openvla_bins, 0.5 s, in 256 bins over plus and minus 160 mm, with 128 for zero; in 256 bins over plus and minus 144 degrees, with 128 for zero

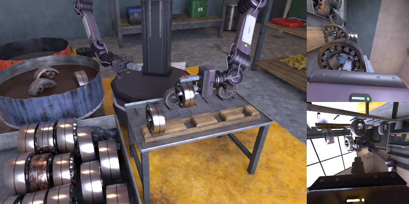R -69 -159 1056, 81 30 -51, 59 -43 68, 0. L 108 -65 844, -96 16 -23, -1 -85 -53, 29. Base. Camera 872, -1 -85 -52

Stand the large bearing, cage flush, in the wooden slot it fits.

121 131 136 128 143 137 0 144 175 133 128 128 128 1 128 128 128
